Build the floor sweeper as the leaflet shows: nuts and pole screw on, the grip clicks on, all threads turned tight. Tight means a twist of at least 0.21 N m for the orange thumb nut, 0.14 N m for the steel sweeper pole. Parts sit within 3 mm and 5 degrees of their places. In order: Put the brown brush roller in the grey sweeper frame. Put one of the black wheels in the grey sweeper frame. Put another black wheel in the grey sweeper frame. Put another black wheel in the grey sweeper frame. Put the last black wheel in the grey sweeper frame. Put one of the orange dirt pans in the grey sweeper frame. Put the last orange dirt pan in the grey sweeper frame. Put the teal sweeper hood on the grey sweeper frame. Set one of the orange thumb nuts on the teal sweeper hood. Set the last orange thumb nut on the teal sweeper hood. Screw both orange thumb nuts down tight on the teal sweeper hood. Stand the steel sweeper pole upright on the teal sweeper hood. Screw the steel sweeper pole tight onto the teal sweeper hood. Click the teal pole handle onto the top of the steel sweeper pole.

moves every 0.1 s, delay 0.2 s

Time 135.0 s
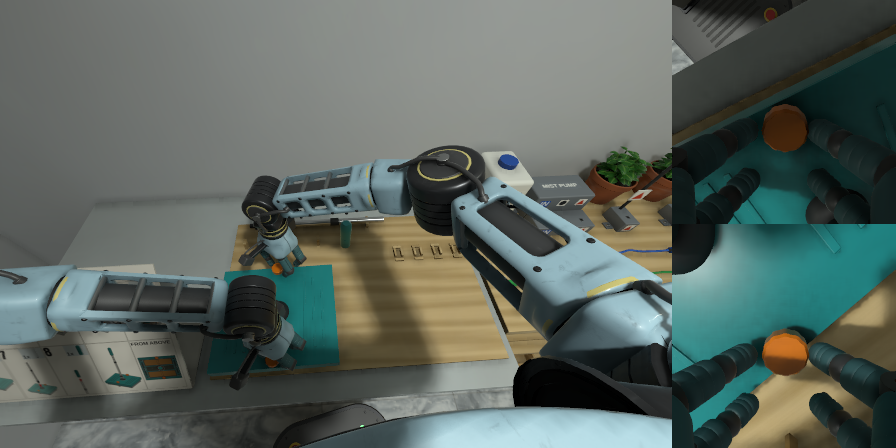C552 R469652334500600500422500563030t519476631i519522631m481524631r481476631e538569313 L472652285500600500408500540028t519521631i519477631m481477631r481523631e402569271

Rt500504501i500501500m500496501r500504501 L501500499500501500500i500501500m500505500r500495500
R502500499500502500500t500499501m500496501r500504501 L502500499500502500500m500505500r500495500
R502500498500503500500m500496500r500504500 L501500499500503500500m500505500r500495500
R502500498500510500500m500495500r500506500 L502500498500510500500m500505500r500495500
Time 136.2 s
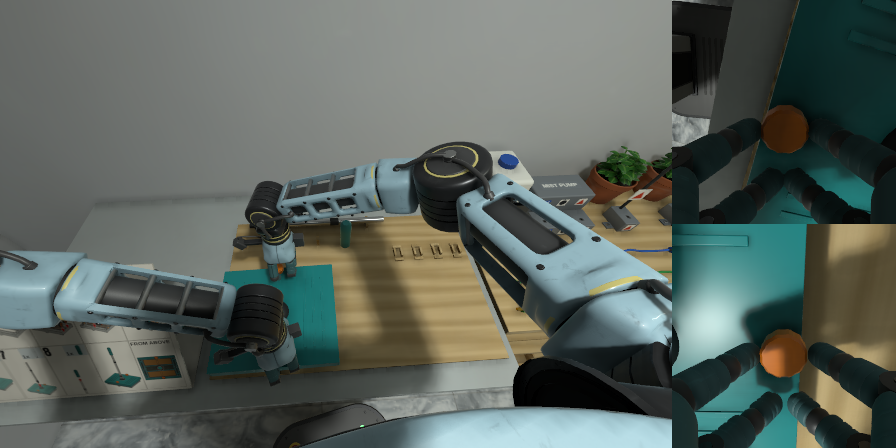C552 R471652331500600500500500600028t518478632i519523631m481509631r481492631e540568314 L474652282500600500475500597028t519523632i519479631m481493631r481507631e406564275

R494500490500569500500t500516494i500478492m500481489r500519489 L496499489501569501500t500477489i500535481m500530478r500470478e507480506
R493500492500569500500t500506500i500495500m500497499r500502499 L494499490501569501500t500479490m500529479r500471479e506480505
R492499493500569500500t500507498i500489496m500488494r500512494e495503497 L493499492500569501500t500479491r500471480e507479504
R491499495500569500500t500515494i500476490m500476486r500524486e491504496 L492499494500569500500i500534481m500529480e506478503
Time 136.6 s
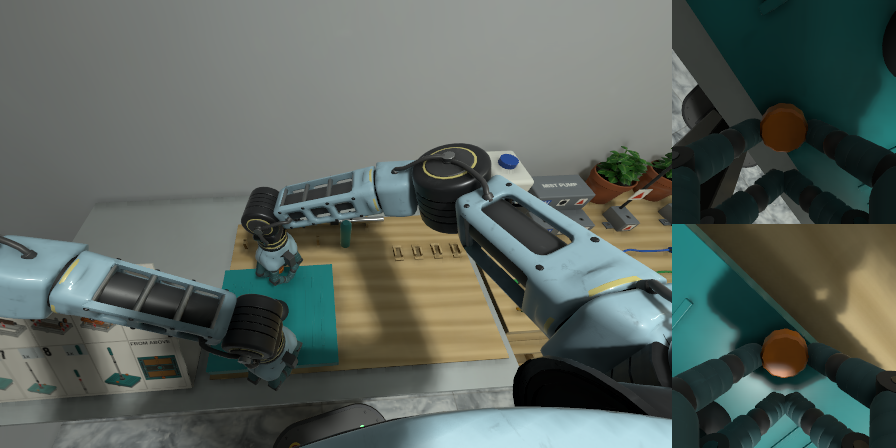C552 R469652327500600500574500568022t518482630i519520631m481506631r481495631e540569313 L474652278500600500554500584021t519518630i519481631m481495630r481505630e409558278

R490500497500569500500t500522489i500465481m500467477r500533476e489504495 L491499495500569500500e504480502
R490500500500569500500i500466482 L491498498500569500500e495491497
R490499501500569500500 L490499500500569500500e488501493
R491499503500570500500i500466482r500533477 L490499502501570500500e485506491
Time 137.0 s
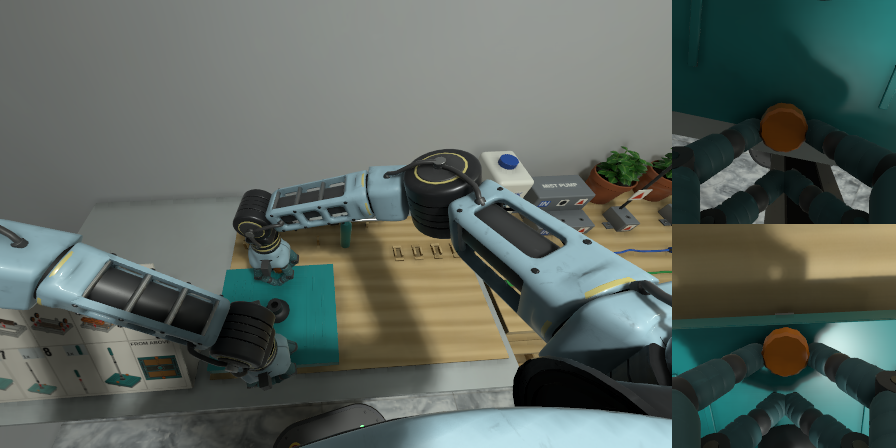C552 R466652326500600500600500492021t518483630i519520631m481505631r481496631e537570312 L471652276500600500598500517021t519518630i519481631m481495630r481505630e411551279

R492499505500570500500 L491499504501570500500e483508490
R494499506500569500500 L492499506501569500500e487508491
R496499508500569500500 L494499508500569501500e489506493
R498499508500569500500 L496499509500569501500e491505495
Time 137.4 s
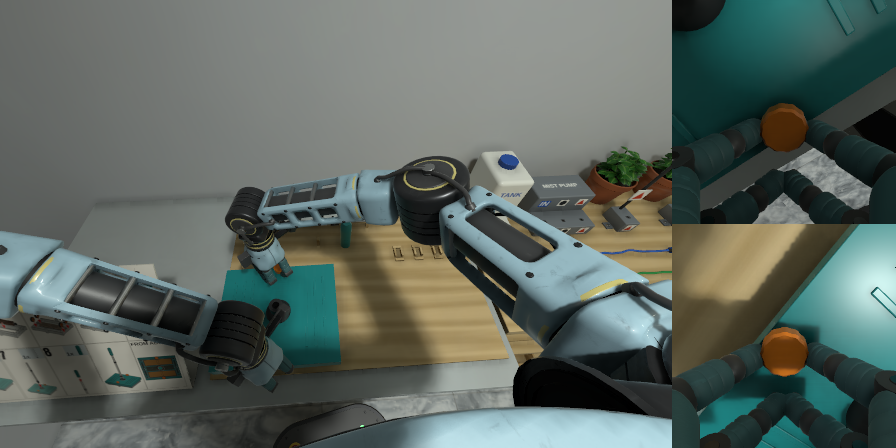C552 R463652328500600500561499421021t518482630i519519631m481505631r481496631e534571311 L467652277500600500579500439021t519518630i519481631m481495630r481505630e407552276

R500499509500569500500 L498499510500569500500
R503499509500569500500 L500499511500569500500e498498499
R505499509500569500500e499501500 L502499511501569500500e503496502
R507499508500570500500e502502501 L504499510501569500500
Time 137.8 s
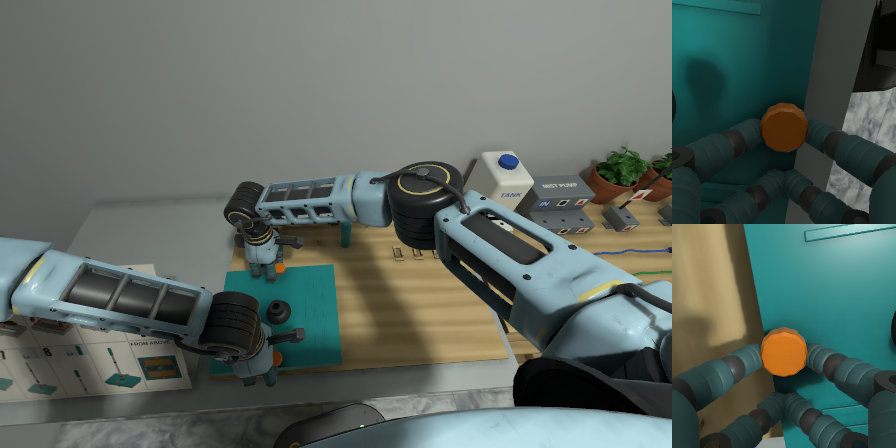C552 R462652331500600499484499401021t518482630i519519631m481505631r481496631e532573309 L466652280500600500509500400021t519518630i519482631m481495630r481505630e404553275

R508499506500570500500 L506499509500569500500
R510499504500570500500 L508499507500569500500
R511499503500565500500 L509499506500565500500
R508499501500546499500 L507499503500546500500
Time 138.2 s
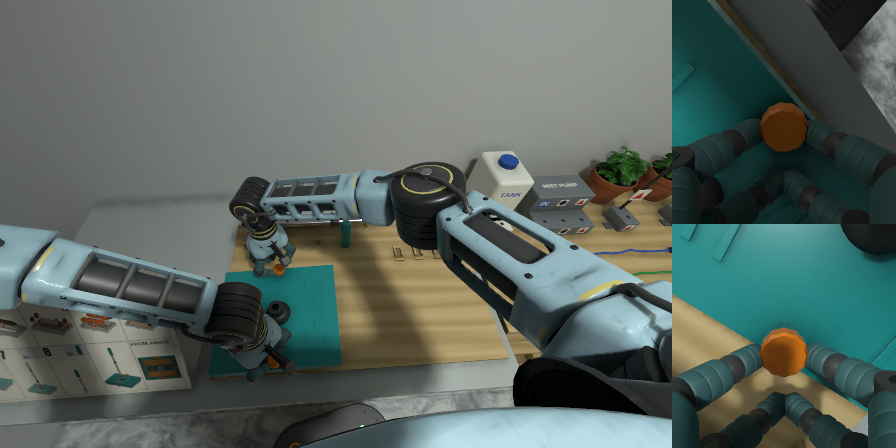C552 R464652334500600500417500445021t518482630i519519631m481505631r481496631e532573310 L467652283500600500433500426021t519518630i519481631m481495630r481505630e407551276

L503498501500525500500
R502499499500509500500
Rt500516494i500474488m500474484r500526483 L500499499
Rt500510497i500484493m500483491r500517490
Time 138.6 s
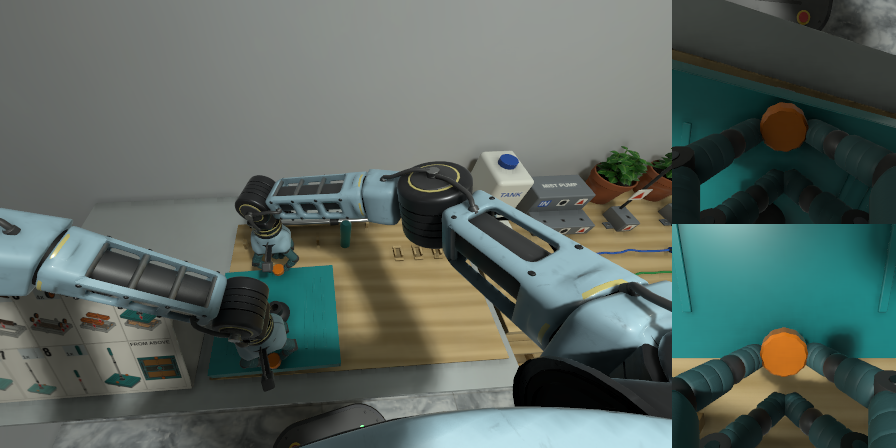C552 R466652335500600500400500492021t518482630i519519631m481505631r481496631e534573310 L468652285500600500405500468021t519518630i519481631m481495630r481505630e411548279

Rt501509497i500485494m500484492r500516491
hold
Rt501511496i499482493m500482490r500519490
Rt500510497i499484494m500483491r500517491
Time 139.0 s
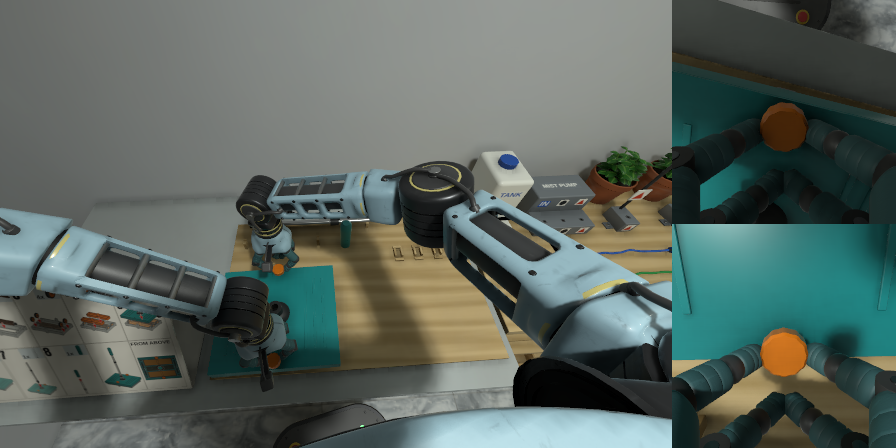C552 R466652335500600500400500493022t518481630i519520631m481506631r481495631e535573311 L468652285500600500405500469021t519518630i519481631m481495630r481505630e411548279

Ri499482493m500482490r500519490
Rt500509497i500485494m500484492r500516491 Lt500481492i500531483m500526482r500474482
R500499499500499500500t500504499i500493498m500493497r500507497 L501498499500499500500t500491497i500515494m500513493r500487493
Rt500499500i500501500m500501500r500499500 Lt500501500i500499500m500499500r500501500
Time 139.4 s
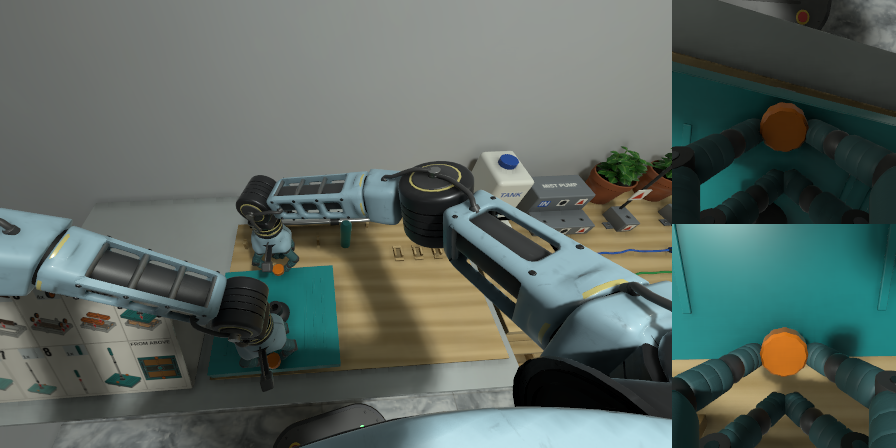C552 R466652335500600500400500493022t519481630i519519631m481506631r481495631e535573311 L468652285500600500405500469021t519518630i519481631m481495630r481505630e411548279

R500499499500498500500t500498500i500503500m500503500r500497500 L501499499500498500500t500503500i500497500m500497500r500503500
R501499499500498500500t500496500i500505500m500504500r500496500 L500499499500498500500t500504500i500496500m500496500r500504500
R500499499500492500500t500491500i500510500m500516500r500484500 L499499499500491500500t500508500i500492500m500484500r500516500
R498500498501482500500t500491500i500507500m500516500r500482500 L498499498500482500500t500508500i500494500m500484501r500516501
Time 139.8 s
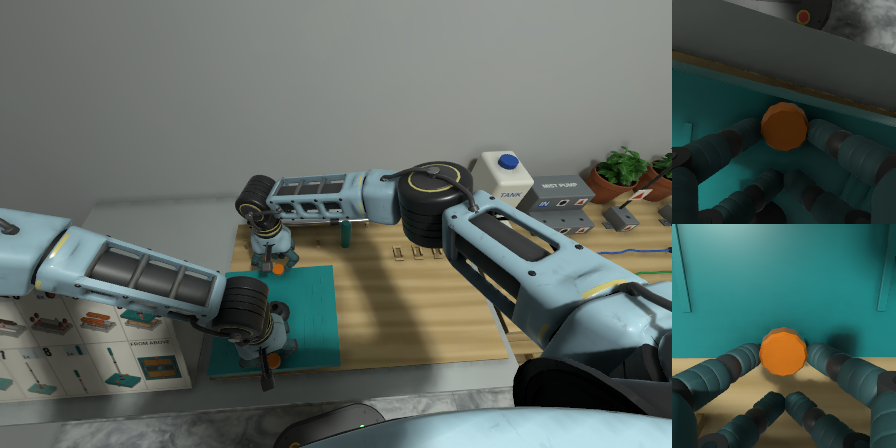C552 R466652335500600499400500492026t519479631i519521631m481508631r481493632e535573311 L469652285500600500405500468025t519521630i519480631m481493630r481507630e411547279

R495500497501465500500t500497500i500501500 L496500496500465500500t500503501i500498500m500486501r500514501
R493499496501448500500t500503500i500497500 L494500493500448500500t500498501e484516491
R492499494500436500500 L493500491500436500500e477524487
R492499491500430500500e493501497 L494500490500430500500m500498500e477525485
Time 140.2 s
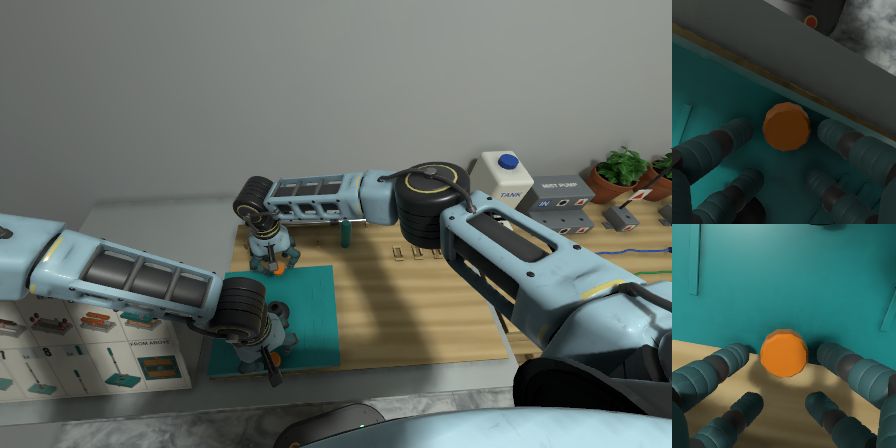C552 R465652335500600500404500472041t519471631i519528631m481522631r481478632e534573310 L468652285500600500414500450039t519528630i519473631m481479631r481521631e409549278

R494499489500429500500e494499498 L496500489500428500500r500501500
R497499489500428500500 L499499488500428500500
R499499488500428500500 L502500488500428500500
R502499488500428500500 L504500488500428500500
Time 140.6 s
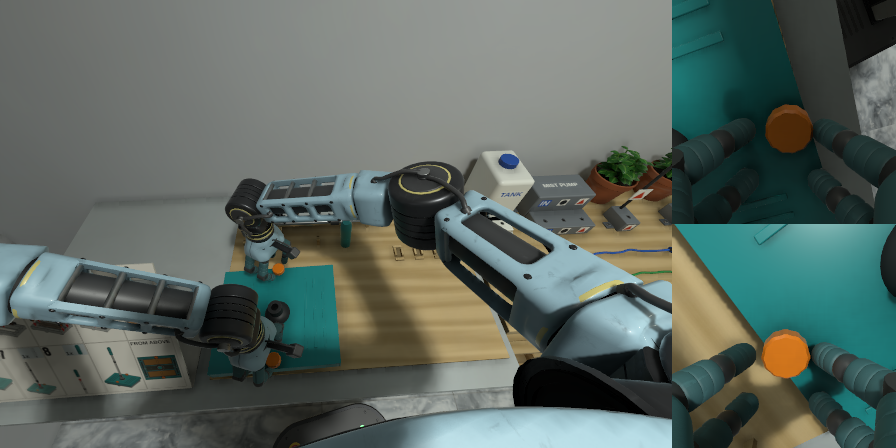C552 R462652332500600500462500408034t519475631i519525631m481525631r481475632e532573310 L466652281500600500486500401034t519525631i519475631m481475631r481524631e402556273

R504499488500428500500 L506500489500428500500
R506500489500428500500 L508500490500428500500
R508500491500428500500 L510500493500428500500
R510499492500428500500 L511500495500427500500
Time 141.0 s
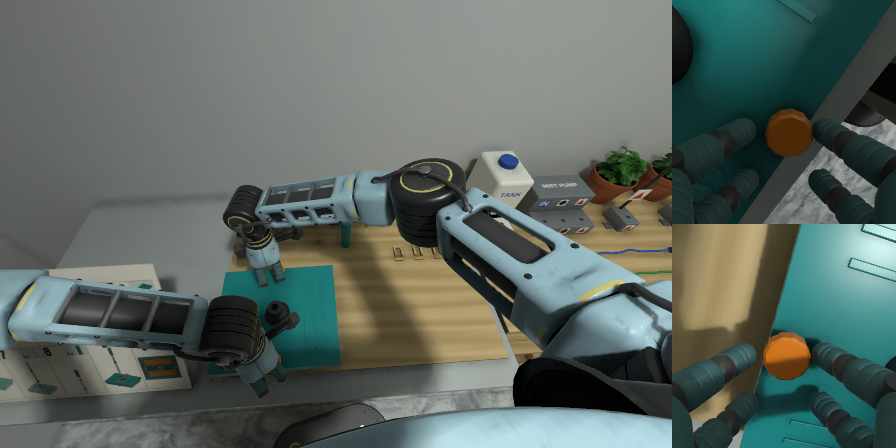C552 R462652329500600500545500411033t519475631i519525631m481525631r481475632e532572310 L467652278500600500566500425034t519525631i519475631m481475631r481525631e398563270

R511499494500428501500 L512499497500427500500
R512499497500428501500 L512500499500428500500e505521496
R512499499500428500500 L512500501500428500500
R512500501500428500500 L511500504500428500500
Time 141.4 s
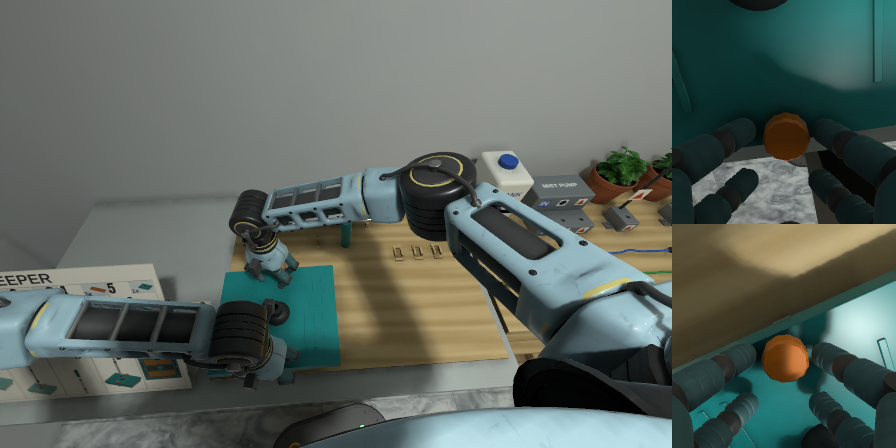C552 R465652326500600500597500476033t519475631i519525631m481525631r481475632e536571312 L470652276500600500600500502034t519525631i519475631m481475631r481525631e398572267

R511500503500428500500 L510499506500428500500
R510499506500428500500 L508499508500428500500
R508499508500428500500 L506500509500428501500
R507499509500428500500 L503500509500428500500
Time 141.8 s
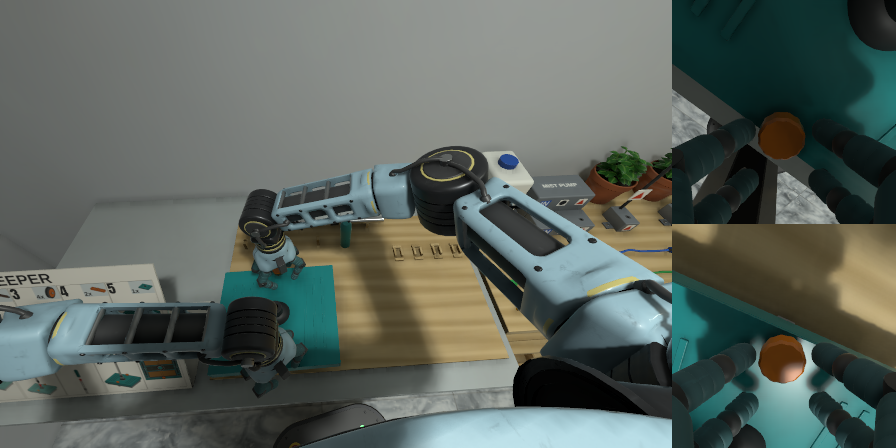C552 R469652327500600500581500558033t519475631i519525631m481525631r481475632e539569313 L474652278500600500564500577034t519525631i519475631m481475631r481525631e400580265

R504499510500428500500 L501500510500428500500
R502499510500428500500 L498500510501427500500e502516489
R499500510500428500500 L496500509501427500500e501514489
R497500509500427500500 L494500508500428500500
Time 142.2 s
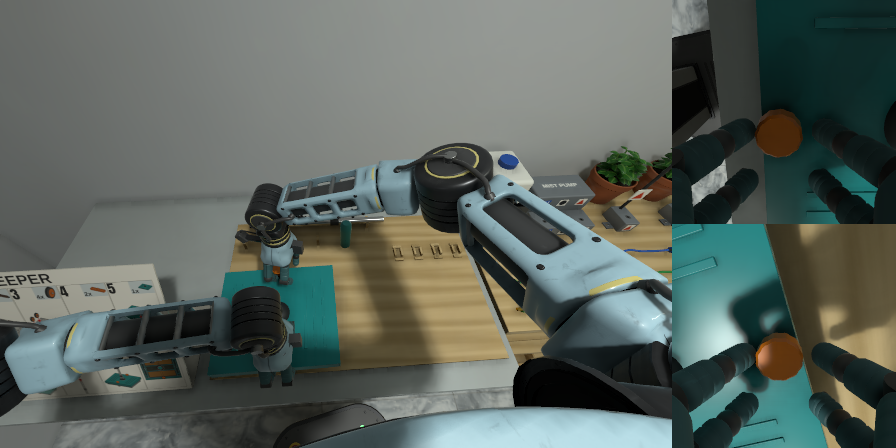C552 R471652330500600500509500600033t519475631i519525631m481525631r481475632e540569314 L474652282500600500483500599034t519525631i519475631m481475631r481525631e401587262

R495500508500427500500 L493500507500428500500
R493499507500428501500 L491500505500429500500
R494499505501445501500 L492500503500445500500
R497499502501468501500 L496499501500468500500
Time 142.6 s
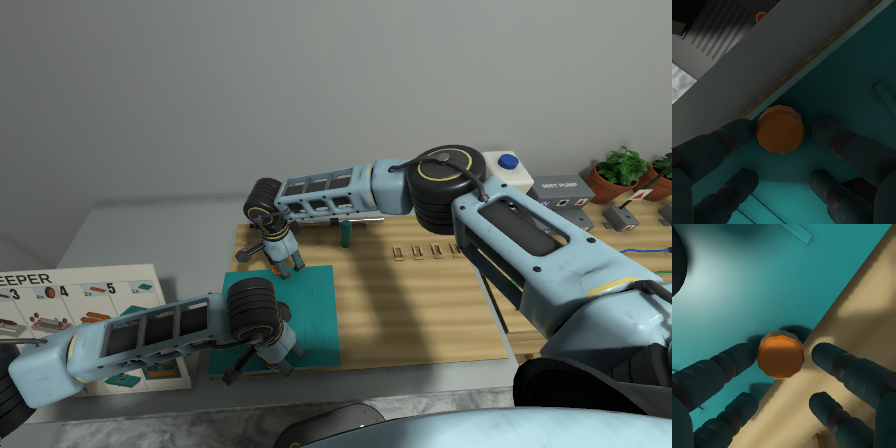C552 R470652334500600499430501571033t519475631i519525631m481525631r481475632e538569313 L472652285500600500414500551034t519525631i519475631m481475631r481525631e401592257

L499499500
R501499499500497500500
hold
hold
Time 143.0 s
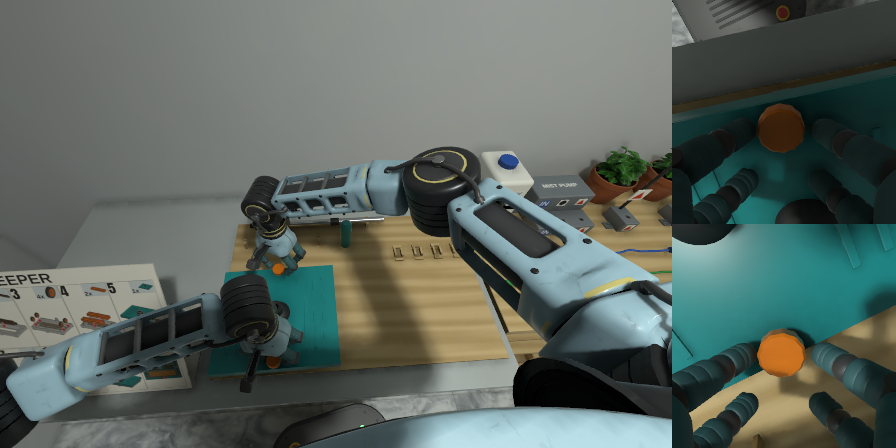C552 R468652335500600500408500540033t519475631i519525631m481525631r481475632e537569312 L471652285500600500401500515034t519525631i519475631m481475631r481525631e401595253

hold
hold
hold
hold
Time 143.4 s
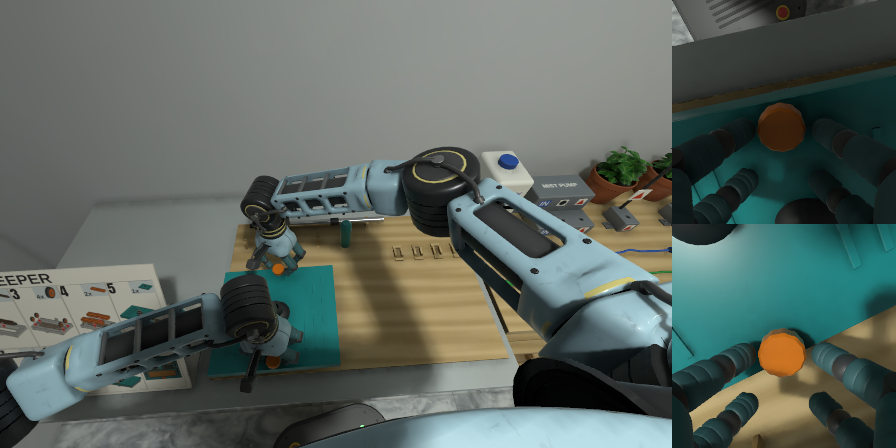C552 R468652335500600500408500540033t519475631i519525631m481525631r481475632e536569312 L471652285500600500401500515034t519525631i519475631m481475631r481525631e401595253

hold
hold
hold
hold
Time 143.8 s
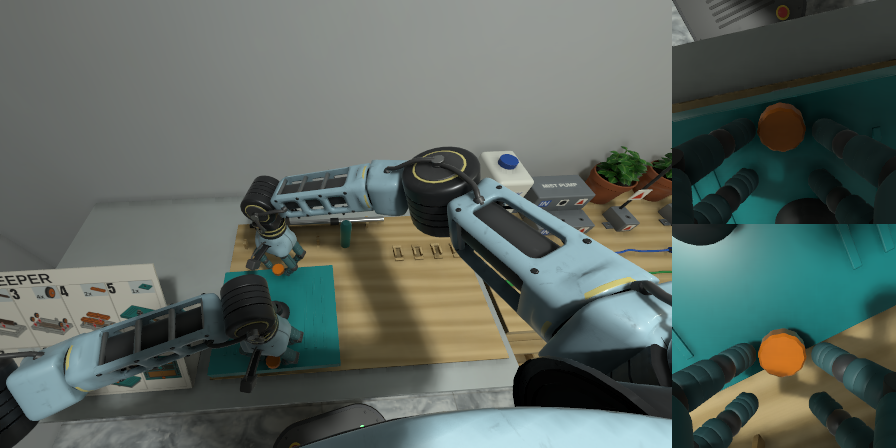C552 R468652335500600500408500540033t519475631i519525631m481525631r481475632e536569312 L471652285500600500401500515034t519525631i519475631m481475631r481525631e401595253

Rt500504500i500496500m500494499r500506499 L502499498500501500500t500494500i500504500m500505500r500496500
R502499498500502500500m500494499 L503499497500502501500
R502499498500503500500t500504500i500496500m500495500r500506500 L503499497501503501500t500494500i500504500r500496500
R503499498500506500500t500504500i500496500m500496500r500505500 L503500498501506500500t500495500i500504500m500505500r500496500
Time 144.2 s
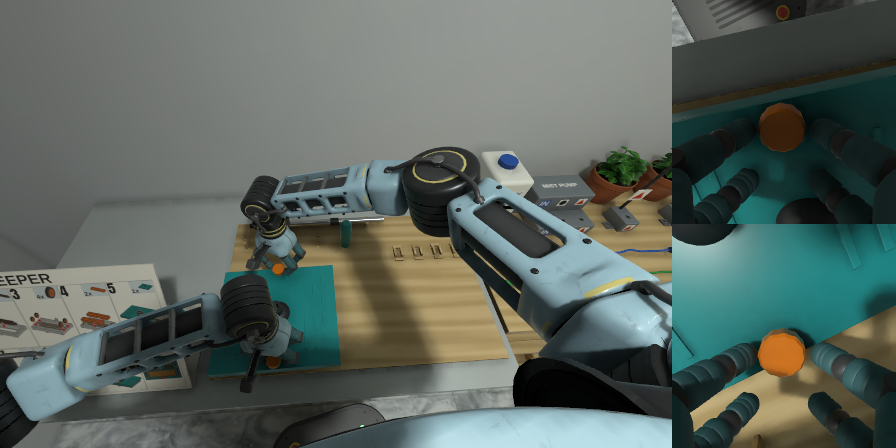C552 R468652335500600500408500540030t519477631i519523631m481523631r481477631e536569312 L471652285500600500401500515030t519522631i519476631m481477631r481523631e401595254

R503499498500515500500t500504500i500496500m500496500r500504500 L504500498500515500500t500499499i500504500m500504500r500496500
R504499497500526500500t500503499i500495498m500495498r500505498 L505500498500526500500i500504500m500504500r500496500
R506499494500543500500t500510496i500483494m500485494r500515494 L508500496500543500500t500490496i500512496m500511496r500489496
R507500492500558500500t500518492i500473488m500476488r500525488 L509499495500558500500t500480493i500524490m500522490r500478490
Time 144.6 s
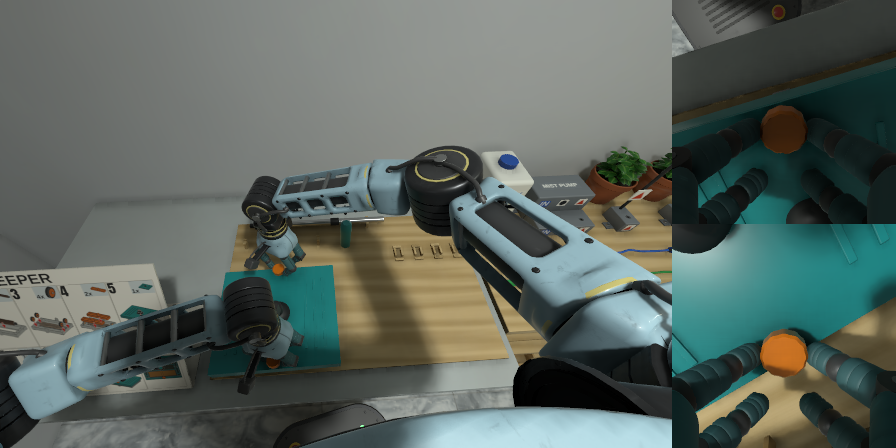C552 R469652335500600500414500550025t519480631i519521631m481517631r481482631e537569313 L472652285500600500404500527025t519520632i519479631m481482631r481519631e402595254

R507500490500567500500 L509499492500568500500t500474489i500533483m500530483r500470483e501483517
R505499489500571500500t500519492i500472486m500484491r500516491 L508499490500572500500i500533482m500523486r500477486e500481517
R502499488500572500500t500520491i500469484m500483490r500517490 L505499488500573501500t500475489i500534482m500519489r500481489e499480516
R500499488500573500500t500521491i500468483m500482489r500518489 L503499487500573501500t500476489i500533482m500518489r500482490
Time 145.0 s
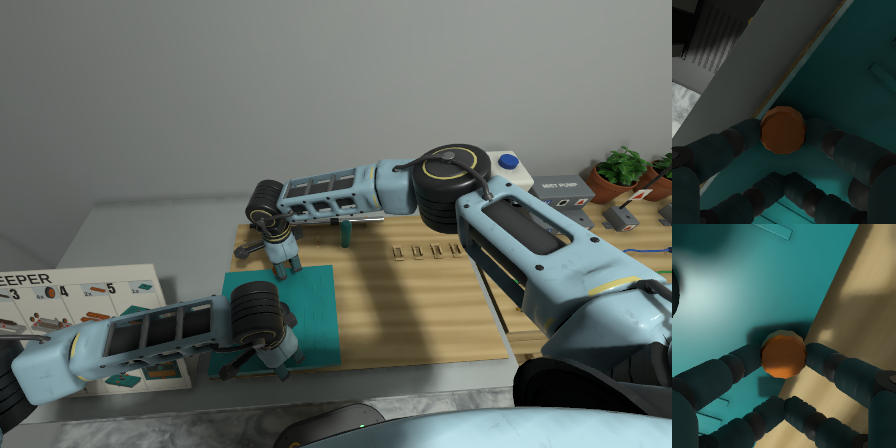C552 R471652332500600500464500593021t518481630i519519630m481506626r481495626e540569313 L474652283500600501442500581021t519518631i519481631m481495626r481506626e402592258

R498499488500573500500e497499500 L500499487500573501500m500517490r500483490
R496499489500573500500 L498499488499572500500t499477490i500532483
R493499491500573500500 L495499489499572501500t499478491i500531484m500516491r500484491
R492499493500573500500 L493499490500573501500m500515491r500485491
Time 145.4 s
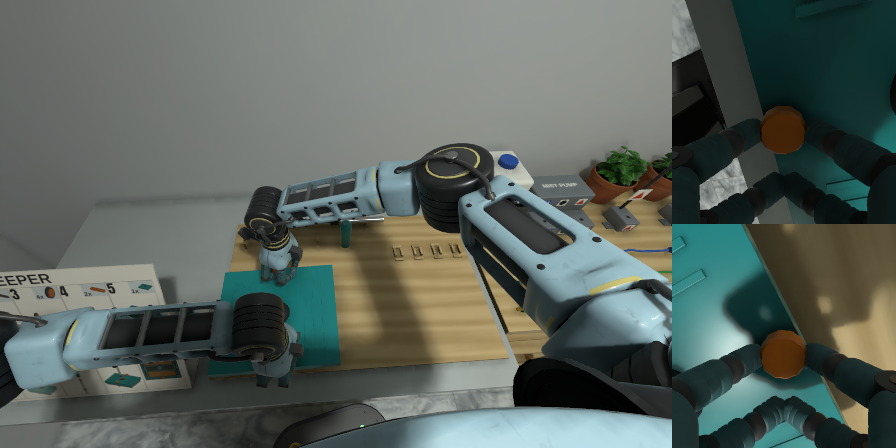C552 R471652328500600500547500588021t518481630i519518630m481505626r481495626e541569314 L475652279500600501525499597021t519518631i519481631m481495626r481506626e402585263

R491499495500573500500 L491499492500573500500t500479491i500530485m500515492r500485492
R490499497500573500500 L490499494500573500500m500514492r500486492e494474507
R490499499500573500500 L490499496500573500500t500480492i500529486r500487493
R490499501500573500500 L490499499500573501500
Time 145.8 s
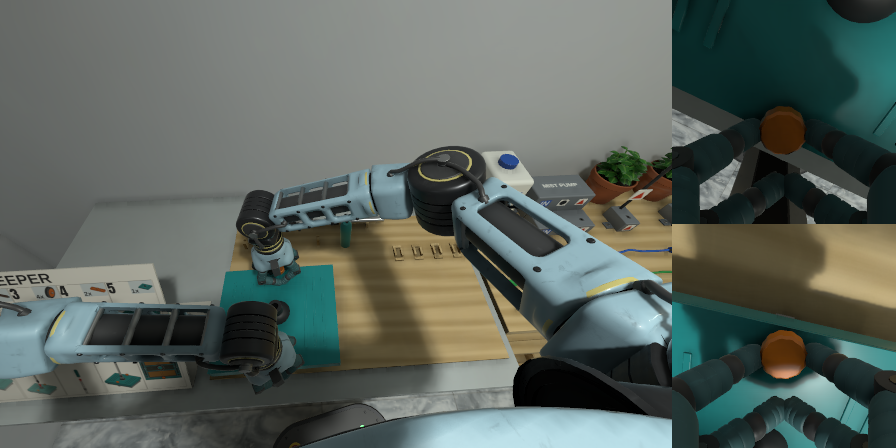C552 R468652326500600500598500521021t518481630i519518630m481505626r481495626e538569313 L472652276500600500590500543021t518518631i519481631m481495626r481506626e400578266

R491499504500572501500 L490499501500573501500i500528486m500513493
R492499506500572501500 L490499504500573501500t500481492r500488493
R494499507501572500500 L492499506500573500500i500528487m500512494r500488494
R496499509500573500500 L493499508500573500500t500482493e505473509
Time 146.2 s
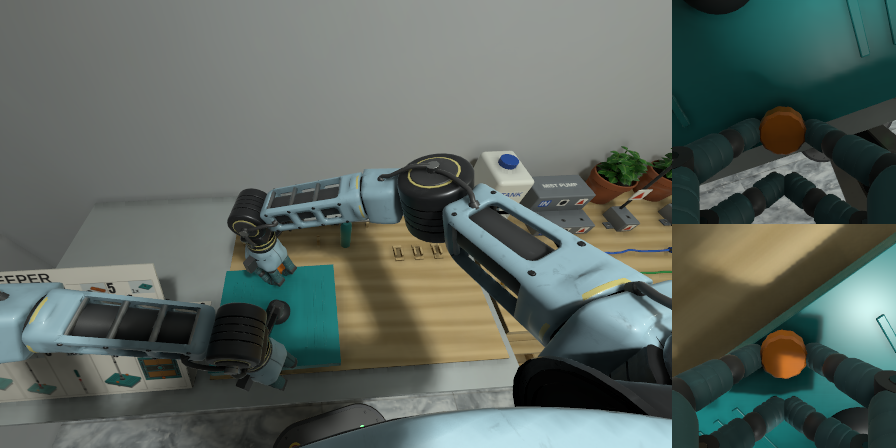C552 R464652327500600499579500439021t518481630i519519630m481505626r481495626e535571311 L469652276500600500591500459021t518518631i519480631m481495626r481506626e399569268

R498499509500573500500 L496499509500573500500e508476510
R500499510500573500500 L498499510500573501500e509476511
R503499509500572500500 L500499511500573501500i500527488m500511494r500489494e512480511
R505499509500572500500 L502499511500573501500e514479512
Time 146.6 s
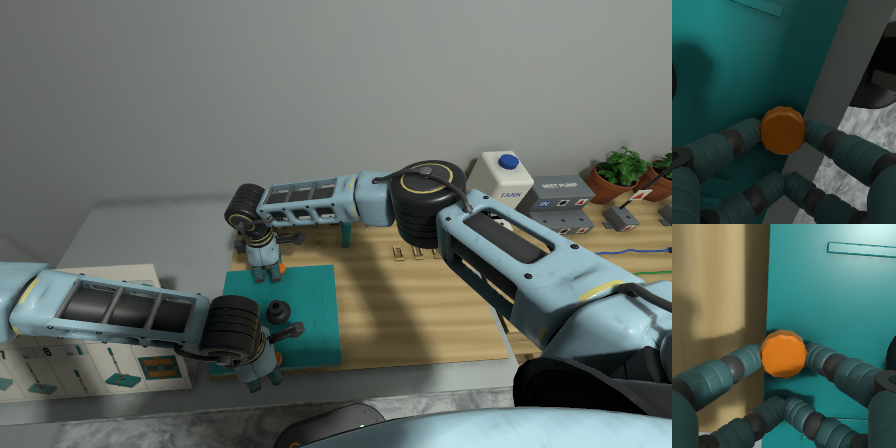C552 R462652330500600500504500400021t518481630i519518630m481505626r481495626e533572310 L466652279500600500527500404021t518518631i519480631m481495627r481506627e400561271

R507499508500572500500 L505499510500573500500i500526488
R509499507500573500500 L507499509500573500500t500483493m500510494
R511499504500573500500 L509499507500573500500
R511499502500569500500 L510499505500569500500t500483494r500490495
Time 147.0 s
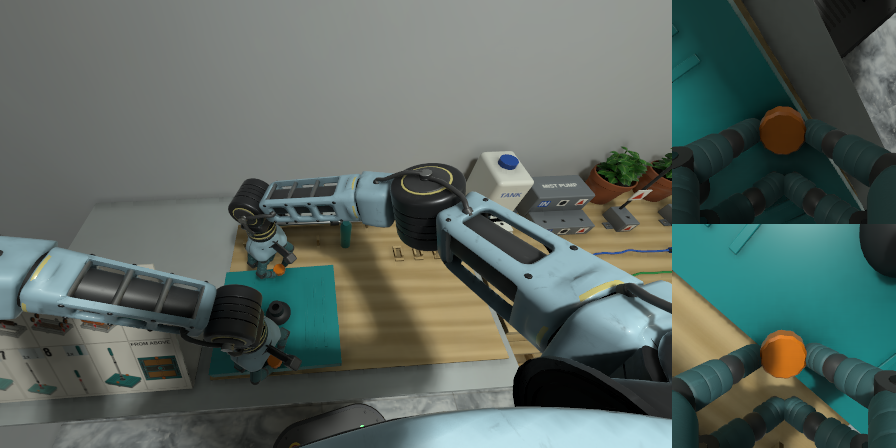C552 R464653334500600500427500431021t518481630i519518630m481505626r481495626e532573310 L467653282500600500444500417021t519518631i519480631m481495627r481506627e404554275

R508499501500548500500 L508499503500549500500
R505499500500526500500 L505499501500526500500t500482493i500527487m500511494r500489494
R502499499t501518492i499472486m500485492r500515491
Rt501512496i499480492m500493497r500507497 Lt500483493i500526488
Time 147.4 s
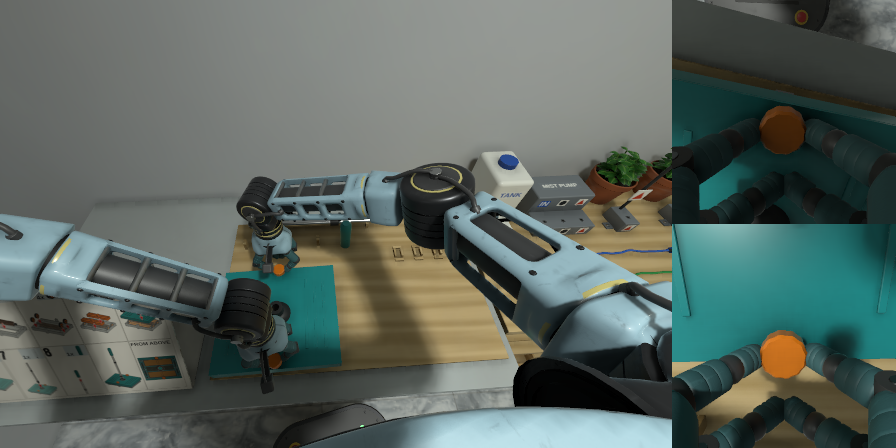C552 R466653335500600500400500496021t518481630i519518630m481505626r481495626e535574310 L469653284500600500403500475021t519518631i519480631m481495626r481506627e410550278

Rt500508498i499486495m500499500r500501500 L500499499t500483494m500510495r500490495
Rt500511496i499483493m500495498r500505498
Rt500514495i499479491m500491496r500508495
Rt500509497i499486495m500498499r500502499 Lt500484494i500525489m500509495r500491495
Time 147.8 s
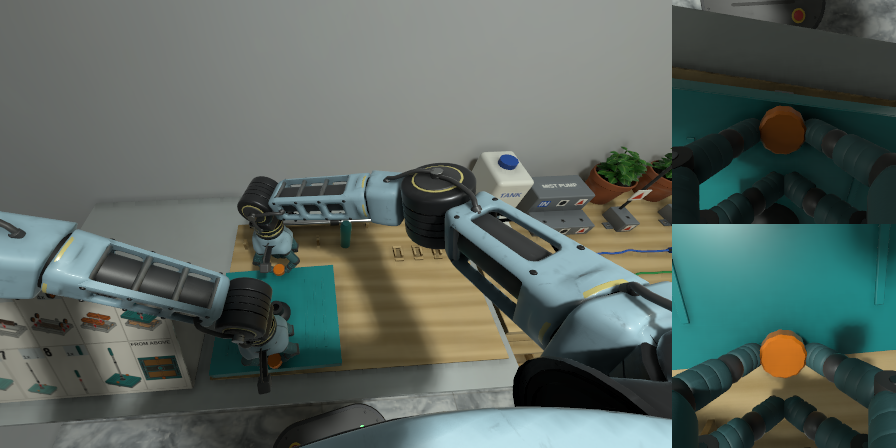C552 R467653335500600500400500501022t519481630i519519630m481506627r481494627e536574311 L470653285500600500402500479021t519518631i519480631m481495627r481506627e411549279

Ri499486495 Li500524489
Ri499486495 Lt500485494i500523490m500508496r500492496
R500499499500499500500t500507498i499489496r500502499 Lt500489496i500518493m500506497r500494497
R500499499500498500500t500502500i500496499m500499500r500501500 L500499499500499500500t500496499i500506498m500502499r500498499
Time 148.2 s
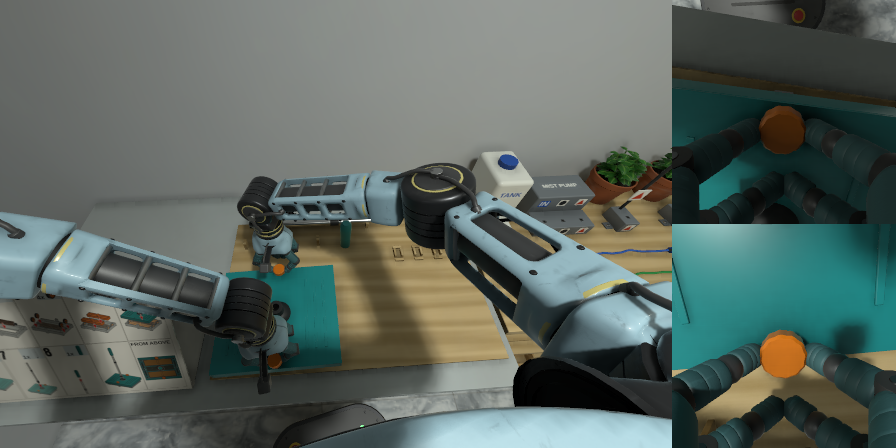C552 R467653335500600500400500501022t519481630i519519630m481507627r481493627e536574311 L470653285500600500402500479021t519518631i519480631m481495627r481506627e411549279

R500499499500493500500t500499500i500501500m500501500r500499500 L499499499500493500500t500501500i500499500m500499500r500501500
R497499498500474500500t500497500i500503500m500503500r500497500 L497499497500474500500t500503500i500497500m500497500r500503500
R493500497500454500500t500495500i500505500m500505500r500495500 L494500496500454500500t500505500i500496500m500495500r500505500
R491500495500439500500t500494500i500506500m500512502r500488502 L493500493500439500500t500507500i500493500m500487503r500512503
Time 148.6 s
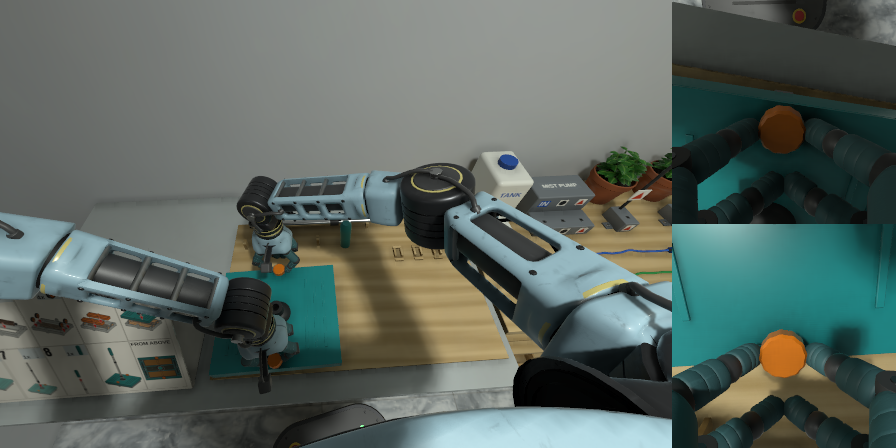C552 R466652335500600500400500495025t519479631i519520631m481507627r481493627e536574311 L469652285500600500403500474025t519519631i519478631m481493627r481507627e410550278

R491499493500433500500t500498500m500513503r500487503 L492500492501433500500i500496500m500486504r500513504
R493499492501431500500i500501500m500512503r500488503 L494499490501432500500t500502500i500499500m500487503r500512503
R495499490501430500500m500508502r500492502 L496500489500431500500i500502500m500492502r500508502
R497499489500431500500 L499500489500431500500m500495501r500505501e489516491
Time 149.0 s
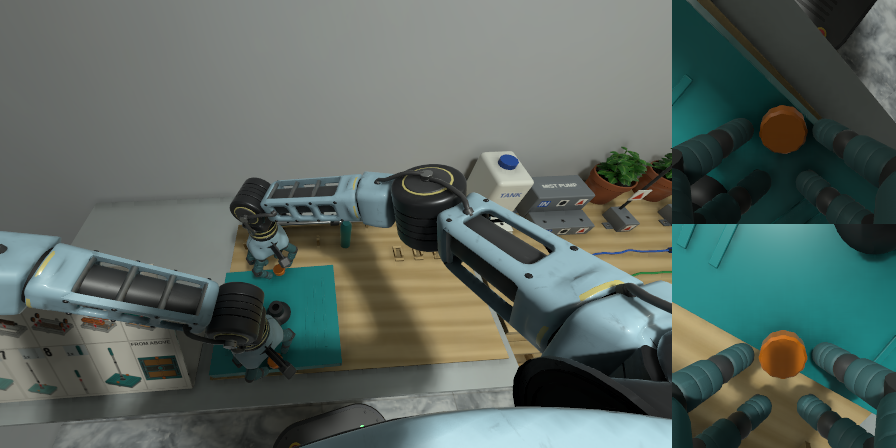C552 R463653334500600499427500432035t519474631i519526631m481518629r481482629e533574310 L467653283500600500443500418037t519526631i519473631m481482630r481518630e406553276

R499499489500431500500m500503501r500497501 L501500488500431500500
R501499489500431500500 L503499489500431500500
R503499489500430501500 L505499490500431500500r500501500
R505499489500431500500 L507500491500431500500r500501500
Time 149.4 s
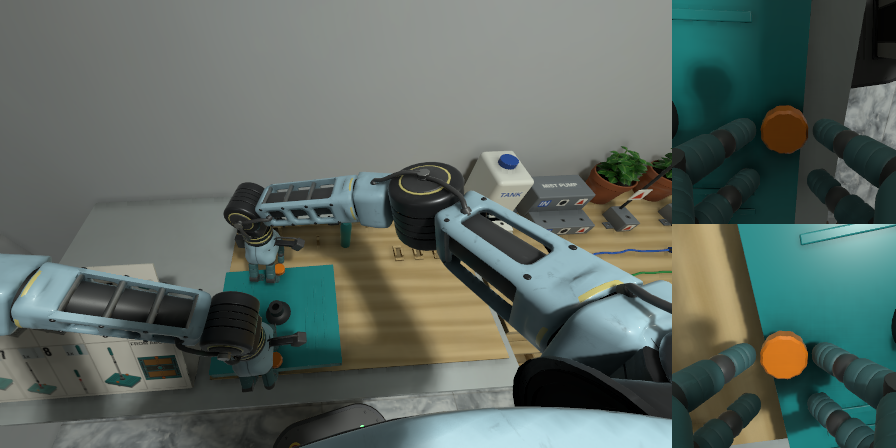C552 R462652330500600500501500400034t519475631i519525631m481524631r481476631e532573310 L466652279500600500521500402034t519525631i519475631m481476631r481524631e401559272

R508499490500431500500 L508500492500432500500
R509499491500431500500 L510500493501432500500
R510500493500431500500 L511500495501431500500
R511500496500431500500 L512500498501431500500e503522495
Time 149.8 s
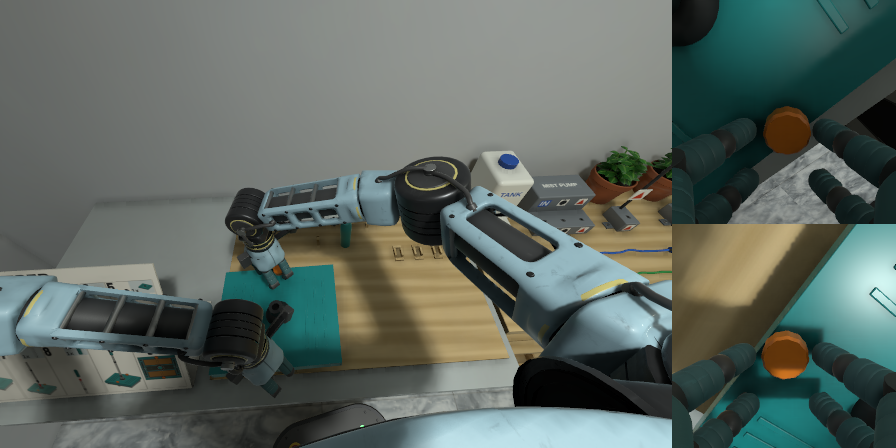C552 R464652327500600500575500433034t519475631i519525631m481525631r481475631e534572311 L468652276500600500586500449034t519525631i519475631m481476631r481525631e399566269

R512499498500431500500 L512500500500431500500e504521495
R512499501500431500500 L511499502500431500500e505520495
R511499502500430500500 L510500504500431500500e504521494
R510500504500430500500 L509500506501431500500e504521493
